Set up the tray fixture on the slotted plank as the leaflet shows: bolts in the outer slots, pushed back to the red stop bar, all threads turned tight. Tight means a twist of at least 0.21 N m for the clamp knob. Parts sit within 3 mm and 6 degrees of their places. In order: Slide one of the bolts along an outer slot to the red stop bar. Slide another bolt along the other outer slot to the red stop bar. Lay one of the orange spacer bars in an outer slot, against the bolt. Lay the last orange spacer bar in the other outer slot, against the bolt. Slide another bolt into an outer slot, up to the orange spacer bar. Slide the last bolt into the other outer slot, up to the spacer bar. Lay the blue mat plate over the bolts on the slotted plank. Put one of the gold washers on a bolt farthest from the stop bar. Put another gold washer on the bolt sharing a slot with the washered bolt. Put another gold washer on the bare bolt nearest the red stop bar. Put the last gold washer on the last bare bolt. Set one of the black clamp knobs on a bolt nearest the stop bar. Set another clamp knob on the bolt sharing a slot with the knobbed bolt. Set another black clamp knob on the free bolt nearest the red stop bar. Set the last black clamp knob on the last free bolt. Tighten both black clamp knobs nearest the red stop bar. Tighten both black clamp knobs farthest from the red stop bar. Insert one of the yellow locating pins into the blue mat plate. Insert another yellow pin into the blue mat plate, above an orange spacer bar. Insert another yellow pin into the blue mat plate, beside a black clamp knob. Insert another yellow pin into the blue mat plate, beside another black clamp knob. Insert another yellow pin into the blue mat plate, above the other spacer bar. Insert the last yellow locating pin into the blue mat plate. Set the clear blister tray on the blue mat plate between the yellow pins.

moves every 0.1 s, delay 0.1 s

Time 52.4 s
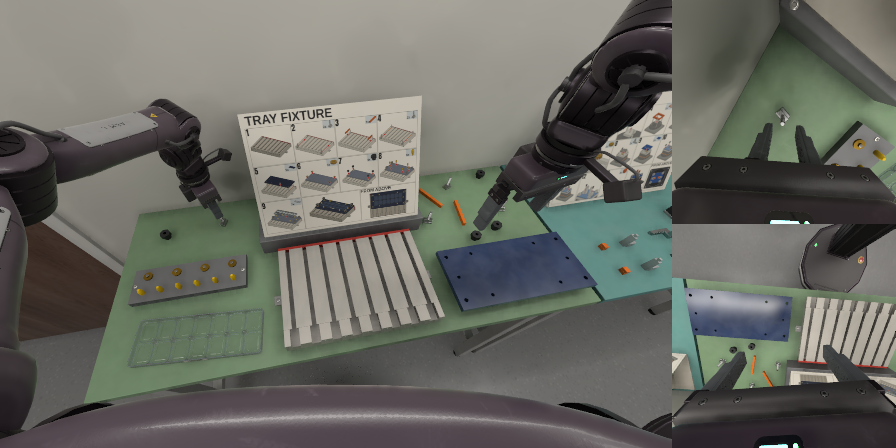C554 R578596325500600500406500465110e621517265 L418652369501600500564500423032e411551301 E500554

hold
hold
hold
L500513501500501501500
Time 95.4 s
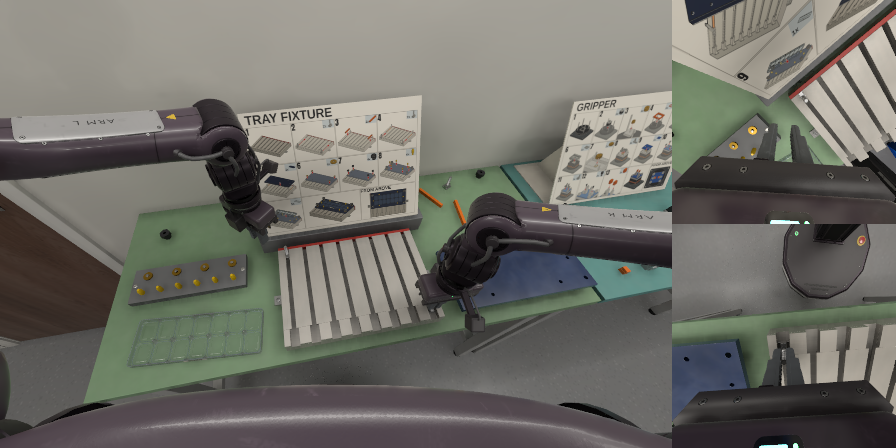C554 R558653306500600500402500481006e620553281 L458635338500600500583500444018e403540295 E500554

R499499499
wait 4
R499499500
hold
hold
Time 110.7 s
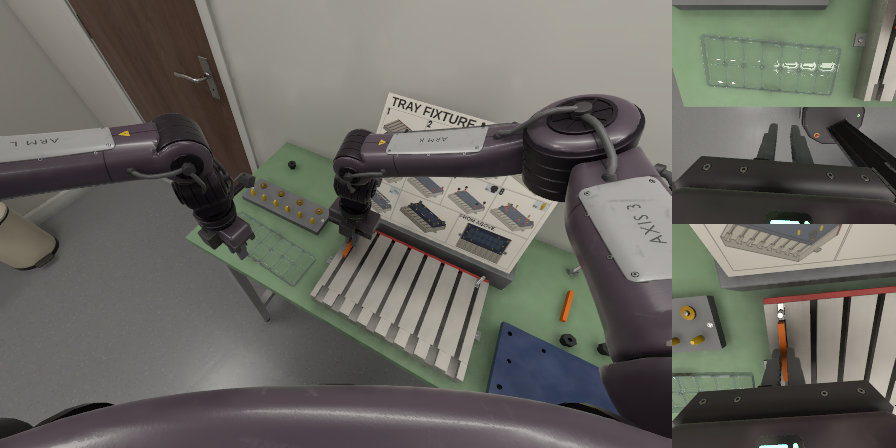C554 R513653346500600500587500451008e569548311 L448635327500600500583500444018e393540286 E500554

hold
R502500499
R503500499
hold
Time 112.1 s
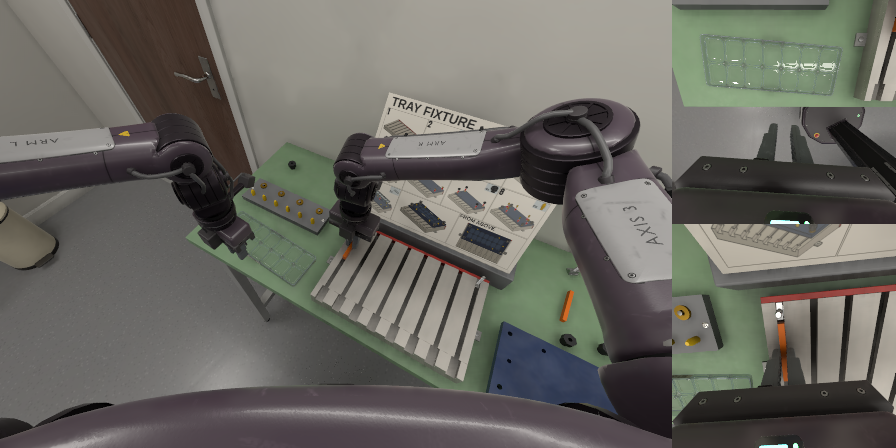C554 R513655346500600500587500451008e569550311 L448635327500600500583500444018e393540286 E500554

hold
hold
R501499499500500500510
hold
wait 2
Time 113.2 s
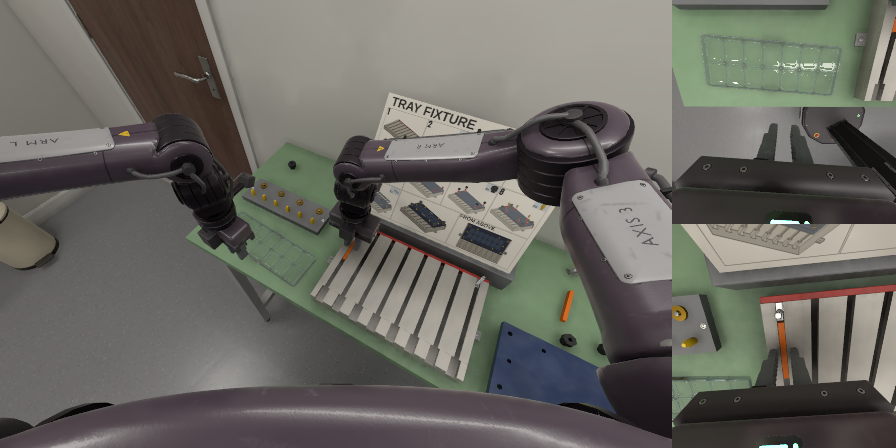C554 R513655346501600500587499451018e569549311 L448635327500600500583500444018e393540286 E500554

R509464495500504500500
R519465489500504500500
R534474483
R549487476
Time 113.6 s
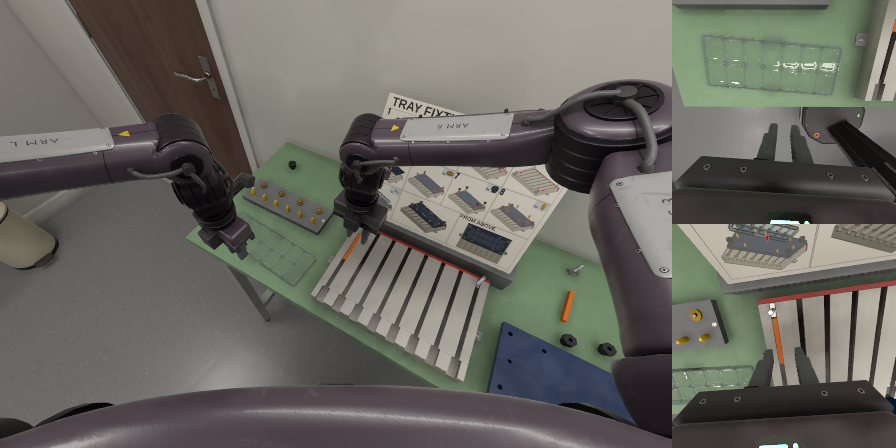C554 R519641343500600500584500446030e581541308 L448635327500600500583500444018e394540286 E500554

R557496472e553493478
R558499471500499500500e549493474
R556500471
R555500471499499500500
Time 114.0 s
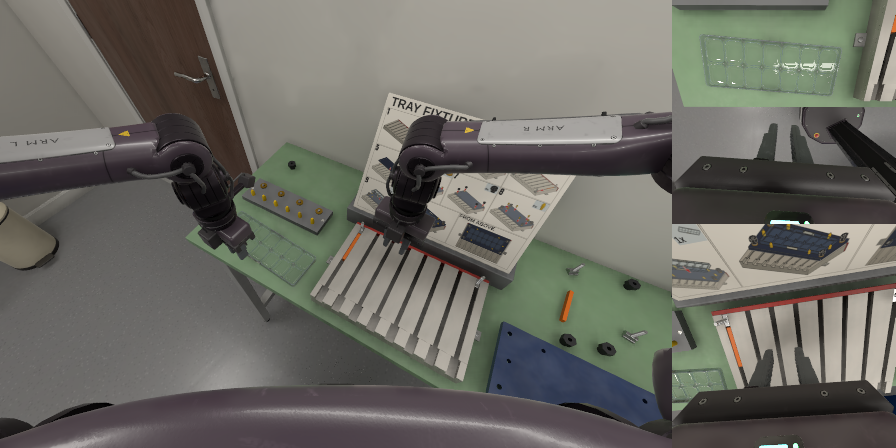C554 R543639332500600501585500447030e604539296 L448635327500600500583500444018e393540286 E500554

R556499472499499500500
R558499474
R559500477500499500500
R560500480e529505452
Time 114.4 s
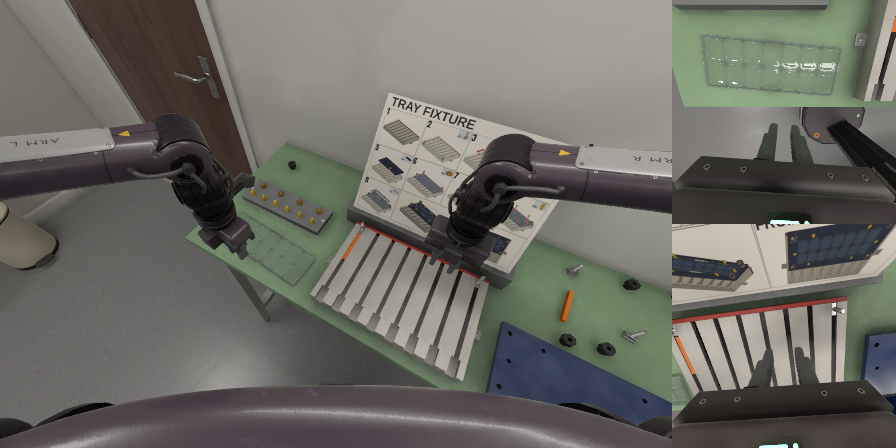C554 R568639321500600500585500448030e624541275 L448635328500600500583500444018e393540286 E500554

R560499485500499500500
R561499489
R562500491499499499500
R561500492
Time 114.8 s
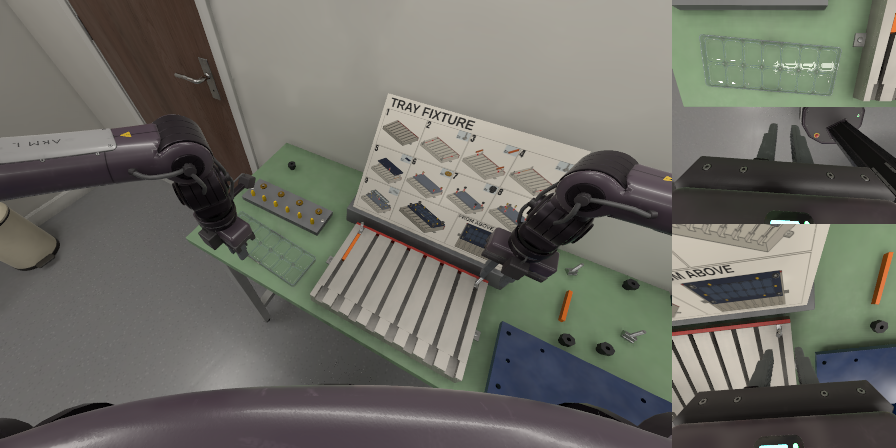C554 R596640315499600500586501449030e633546254 L448636328500600500583500444018e393541286 E500554

R561499492500499499500
R561499492
R561500492500499499500
R560503492
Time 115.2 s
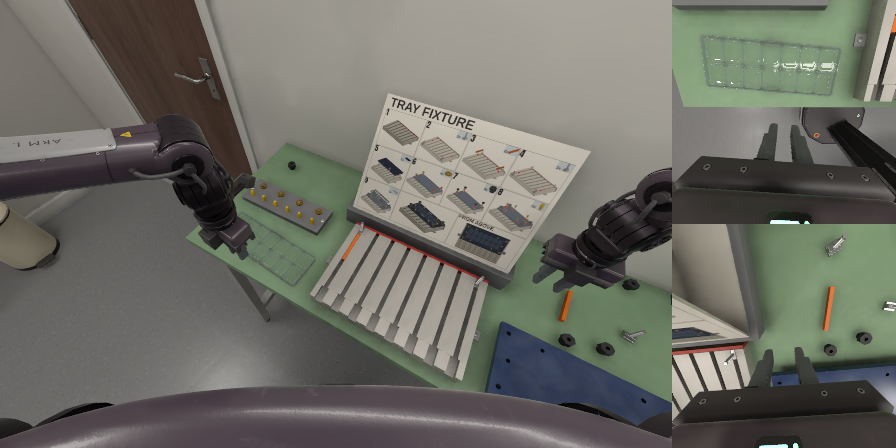C554 R623640312500600500587500450030e634550242 L448636328500600500583500444018e393541286 E500554

R550511493500501499500
R535522496500505499500
R519528498500508499500
R507529499501508499500
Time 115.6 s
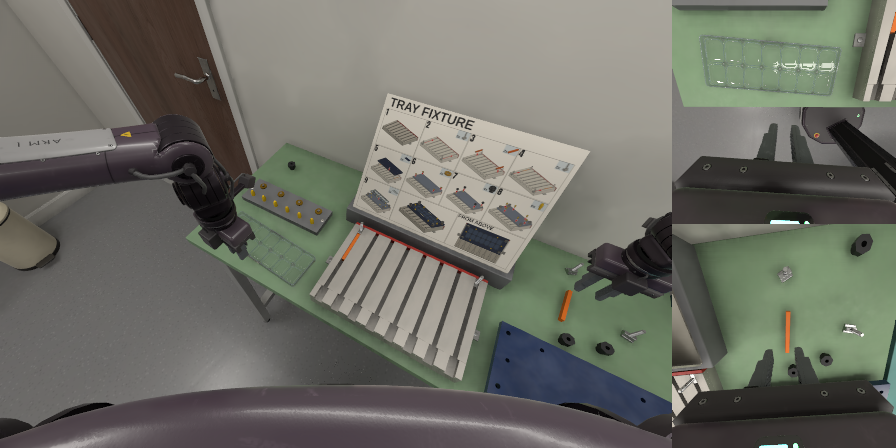C554 R643647310500600499584500446030e634551243 L448635328500600500583500444018e392541287 E500554

R500520499501506500500
R499508498
hold
hold
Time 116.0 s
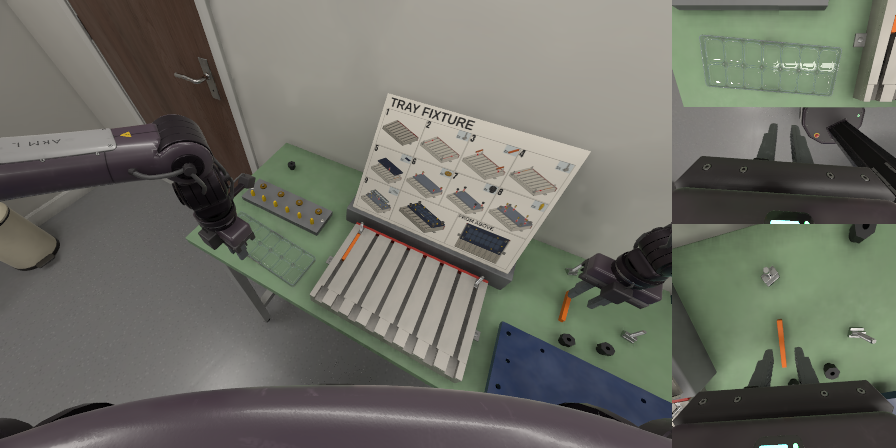C554 R644655310500600500580500440030e634551245 L448636328500600500583500444018e393541286 E500554

hold
hold
R498498500
R497498500
R497498500
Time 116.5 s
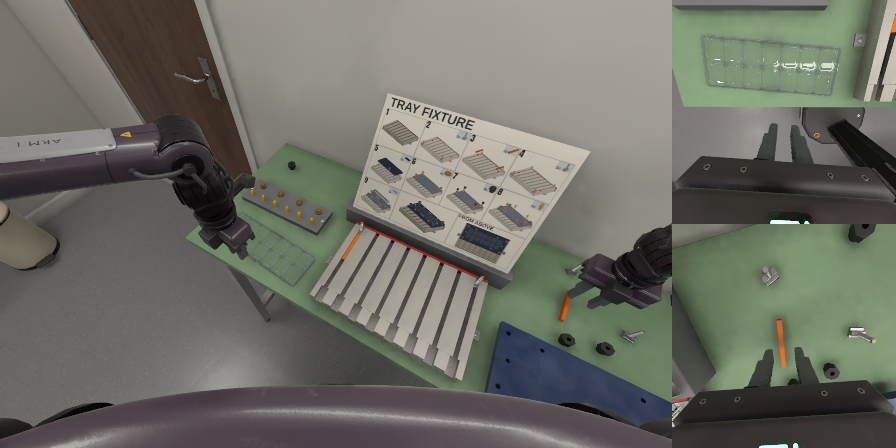C554 R644655310500600500580500440030e634551245 L448636328500600500583500444018e393541286 E500554

hold
R498499499
hold
hold
R498505498
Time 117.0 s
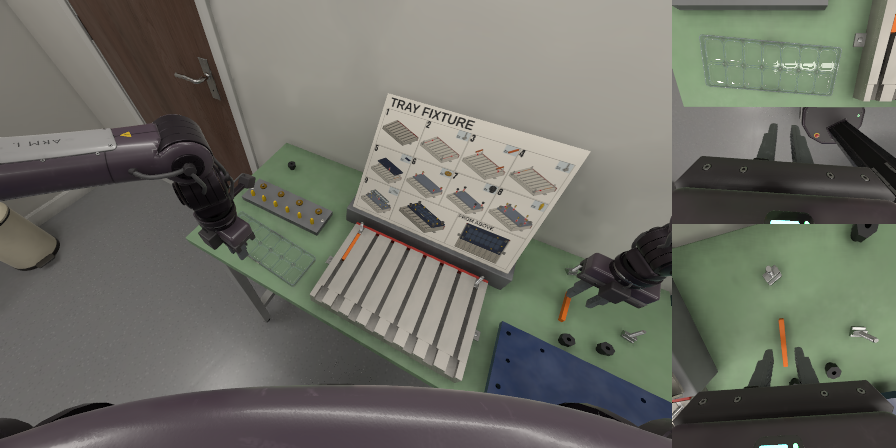C554 R643655310500600500580500440030e634551245 L448636328500600500583500444018e393541286 E500554

R497513498
R498517498e499503511
R499517499e498505511
R499513500e498504510
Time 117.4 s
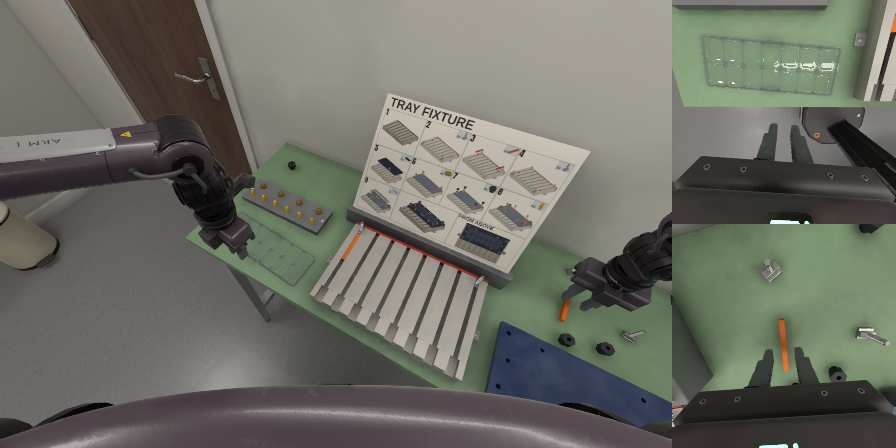C554 R643661310500600499580500440030e634551248 L448635328500600500583500444018e393540286 E500554

R499509499500500499470
R499504499
hold
hold
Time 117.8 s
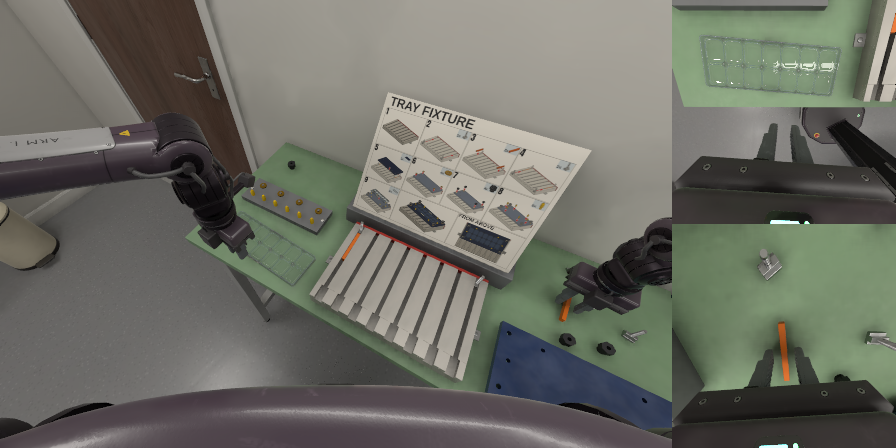C554 R643664310500600499580499440030e633552250 L448635328500600500583500444018e392540286 E500554

R499499498
hold
hold
hold
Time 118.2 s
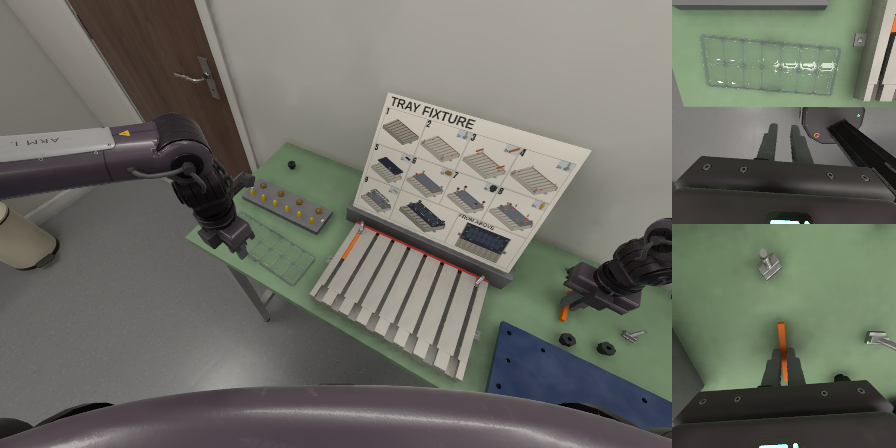C554 R643664310500600500580499440008e634552249 L448635328500600500583500444018e393540286 E500554

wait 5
R500500498
hold
hold
hold
R499483499500499500500
R499467499500498500500
R497458499500497500500
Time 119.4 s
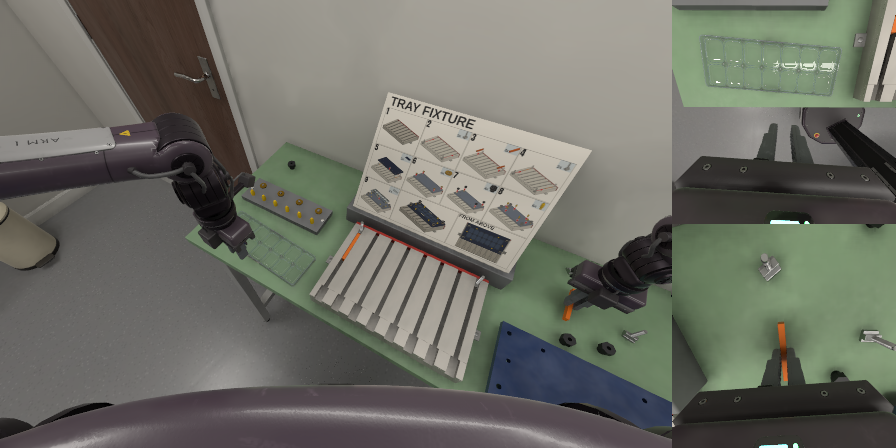C554 R643657310500600500581500441008e634551245 L448635328500600500583500444018e392540286 E500554

R492457499500496500500
R477463499
R461472499
R447484498
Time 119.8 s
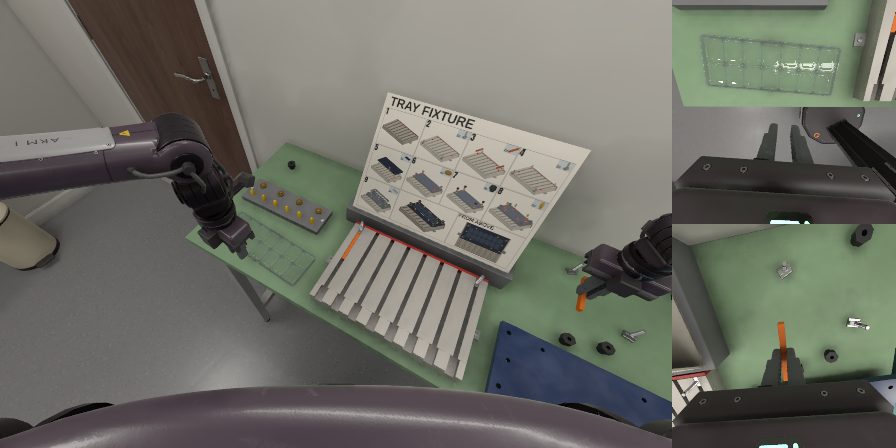C554 R634642310500600500583500444008e634551239 L448635328500600500583500444018e392540286 E500554

R439494498500501500500
R437499498500502500500
R437500497500502501500
R437500497500502501500
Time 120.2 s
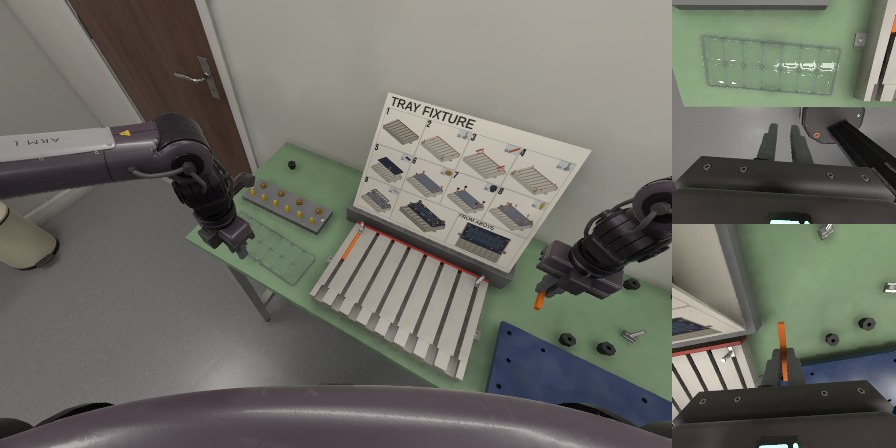C554 R607640309501600500582499442008e634550244 L448635328500600500583500444018e393540286 E500554

R439501497
R448510498500499501500e493496538
R460520498500496501500e491498536
R476526498500493500500e493501528
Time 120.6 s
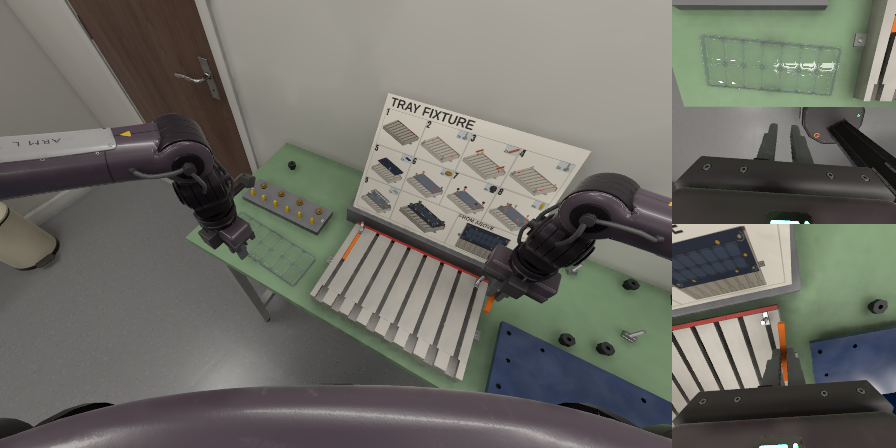C554 R584646308500600500583499444008e632549259 L448636328500600500583500444018e393541286 E500554

R490526498500491500500
R498515499501494501500
hold
R500499499
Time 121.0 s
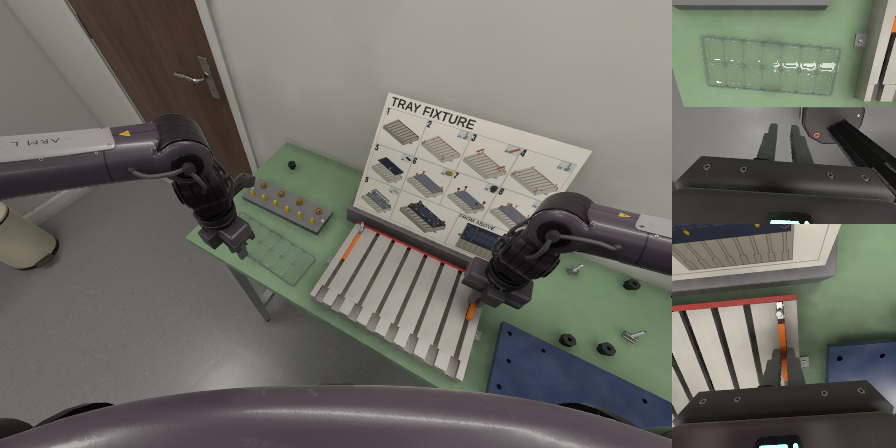C554 R582653307500600500587500451008e630550262 L448635328500600500583500444018e393540286 E500554

hold
hold
hold
hold
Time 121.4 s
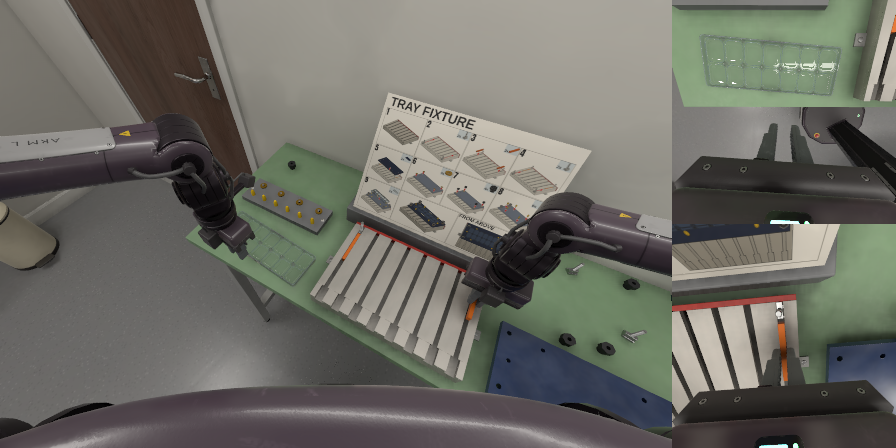C554 R582653307500600500587500451008e630550262 L448635328500600500583500444018e393541286 E500554

R500499499
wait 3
R500501500
R500503500
R499504499
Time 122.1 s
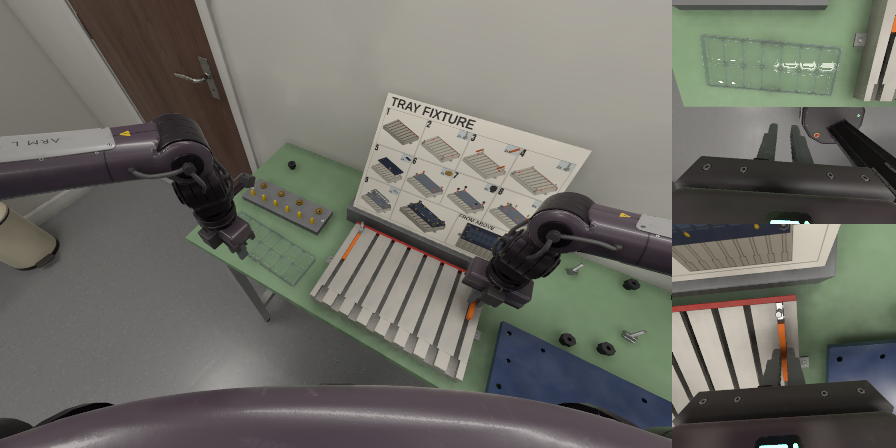C554 R582653308500600500587500451008e630550263 L448635328500600500583500444018e393541286 E500554

R499505498
R500505498
R500504499
hold
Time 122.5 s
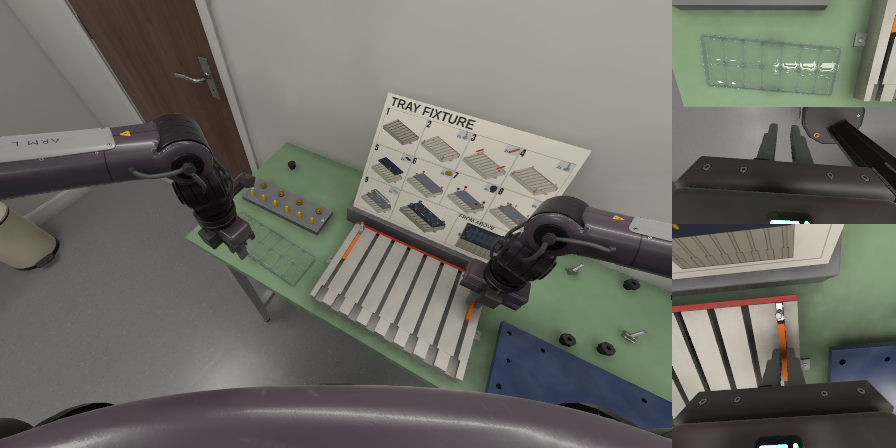C554 R582656308500600500587500451008e630551263 L448635328500600500583500444018e393541286 E500554

hold
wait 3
R500499498
hold
hold
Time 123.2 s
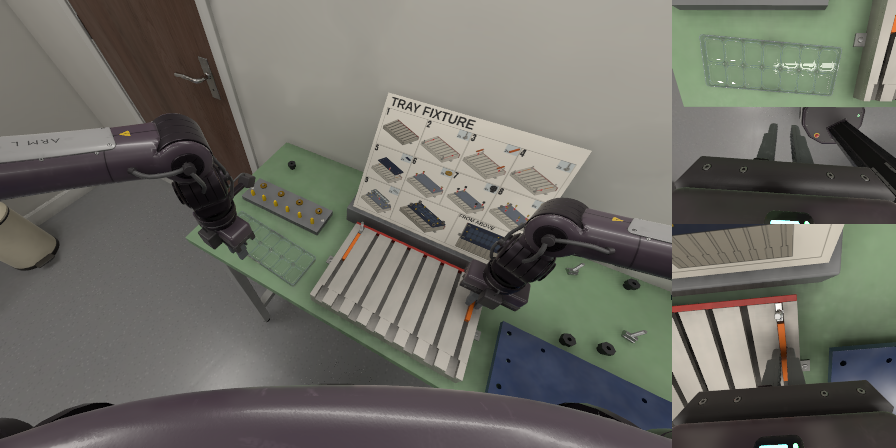C554 R582656307500600500587500451008e630551263 L448635328500600500583500444018e393541286 E500554

R499500499500500500510
hold
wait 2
R500498499
R500485499500501499500 L489499498
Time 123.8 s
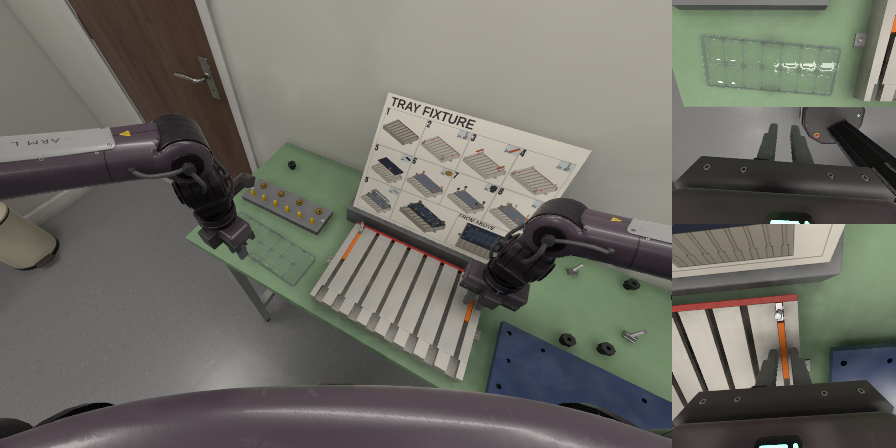C554 R582656307500600500587500451018e630551263 L448635328500600500583500444018e393541286 E500554

R500470498500504499514 L477499497
R505465496500512500500 L472499496
R514468493499521501500 L474499496
R527477488498534502500 L484499497
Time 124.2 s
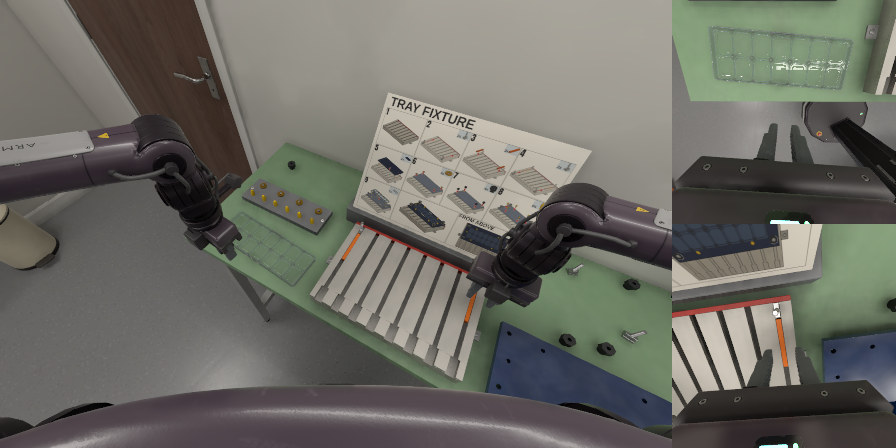C554 R584644307500600500580500440032e633549255 L439635327500600500583500444018e387541279 E500554

R538488485498546503500 L495500498
R542496488498552503500
R542500492498553504500
R541500501499553504500
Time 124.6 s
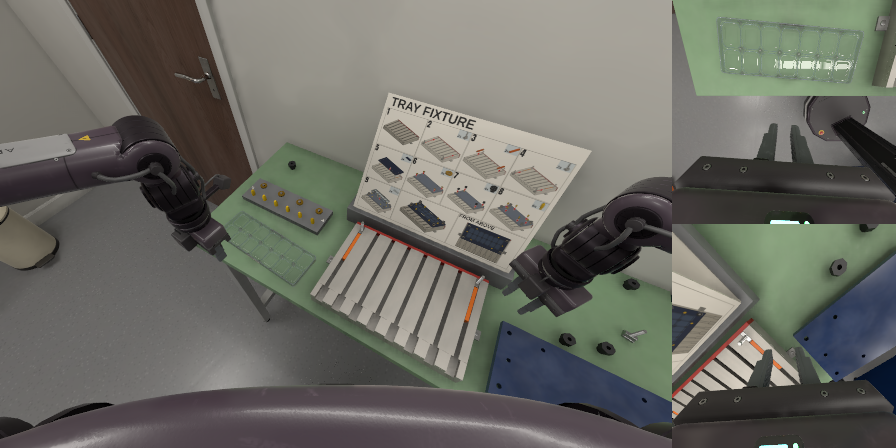C554 R602639302493600499512500401032e635551238 L436635327500600500583500444018e386541279 E500554

R541499509501553503500e498504484
R541499517501553503500e499504493
R543499524502553503500e499502502
R543499527503553502500
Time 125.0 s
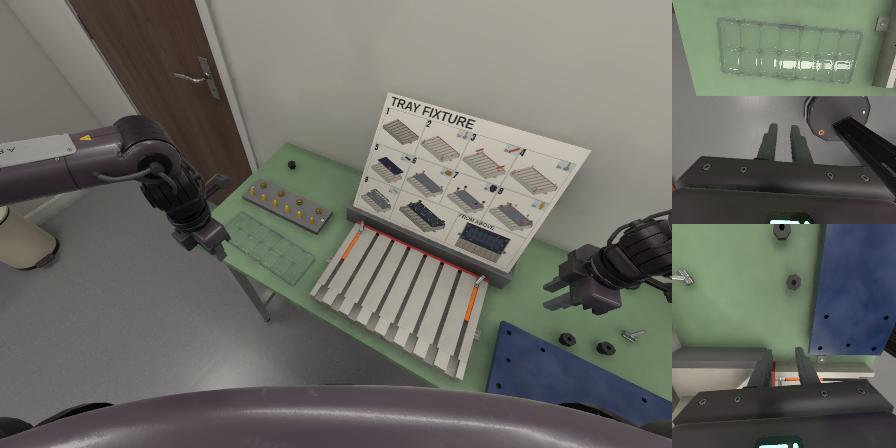C554 R619639308490599506443500418032e635552233 L436635327500600500583500444018e386541279 E500554

R542499528504553502500
R541499528504553501500
R541498528504553500500
R541499527504553499500
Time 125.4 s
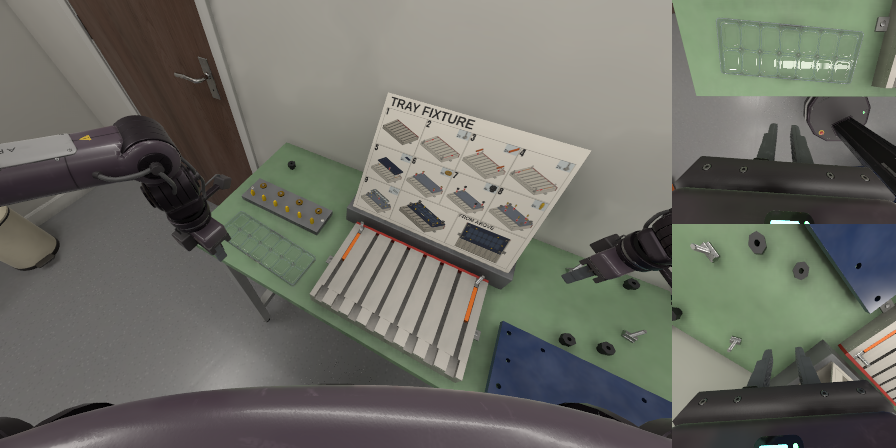C554 R638639321497598517401500486032e635551239 L436635327500600500583500444018e386541279 E500554

R541501526504553498500
R535508521504548498500
R526515515503540498500
R516521508501529498500e495499529
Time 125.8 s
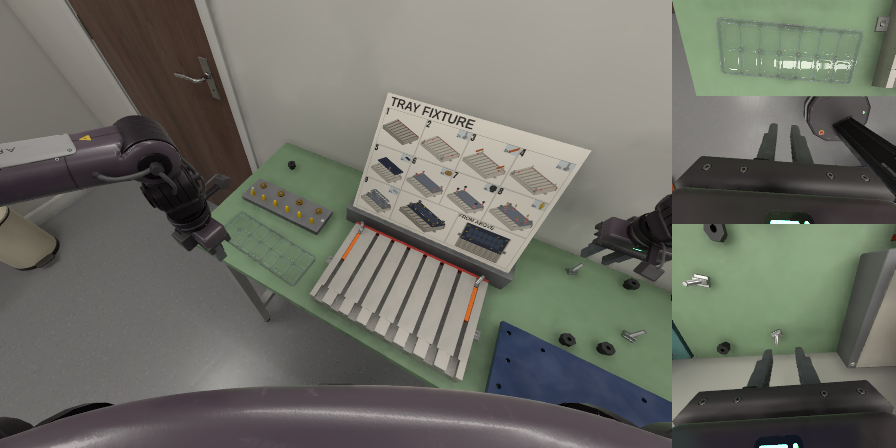C554 R656643332515597518423500564032e633550251 L436635326500600500583500444018e386541278 E500554

R507525504501518499500e495500524
R502518501501509499500
hold
hold
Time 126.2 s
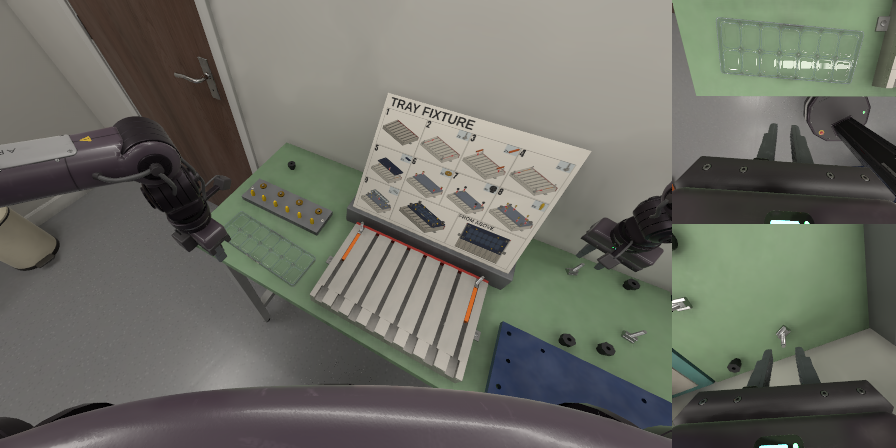C554 R658651334519597515436500577032e632550257 L436635326500600500583500444018e386541278 E500554

hold
hold
hold
L498500500
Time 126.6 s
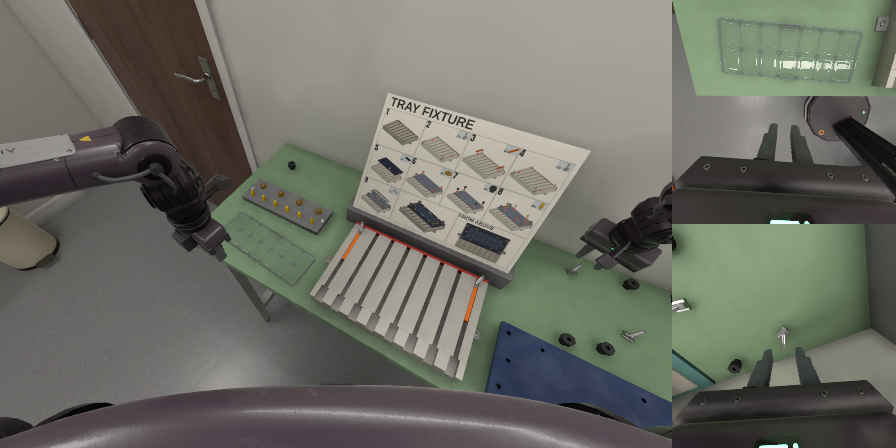C554 R658651334519597516435500576032e632550257 L436635326500600500583500444018e386541278 E500554

R498499499
L498500499
hold
hold
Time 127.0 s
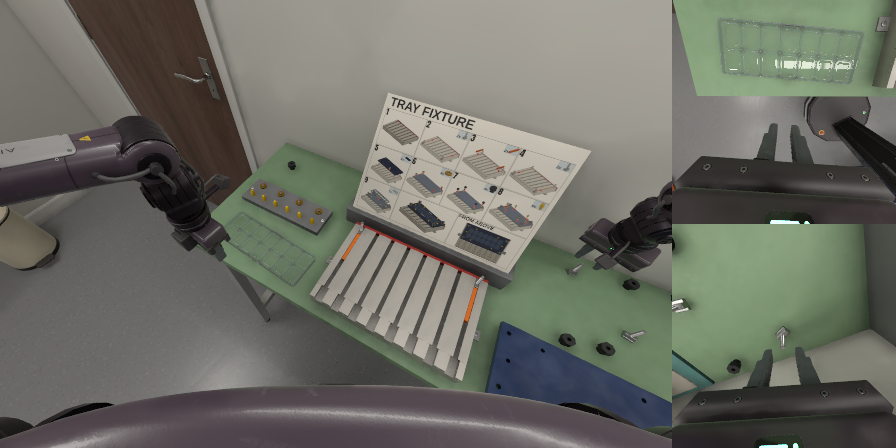C554 R658651334519597516435500576032e632550257 L436635327500600500583500444018e386541278 E500554

R500505499500514500500
R500512499500525500500
R498515499500518500500
R499514498
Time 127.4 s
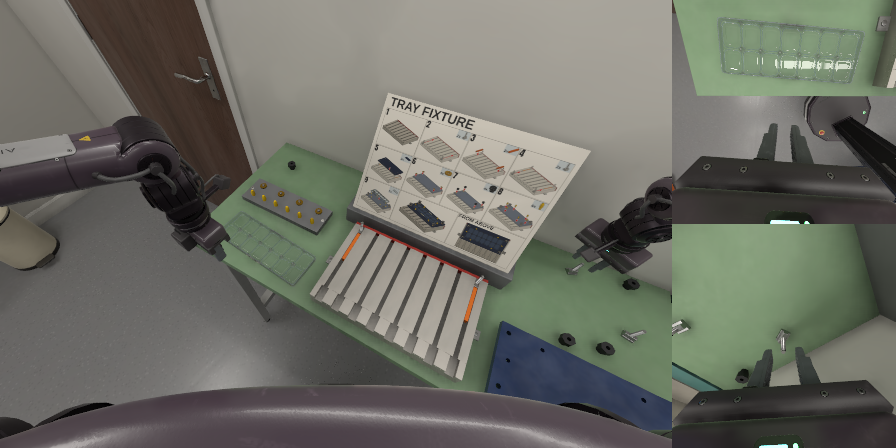C554 R658657333522597510456500590032e630552262 L436635327500600500583500444018e386541278 E500554

R500511498500501500500
R499508498
hold
R499500499
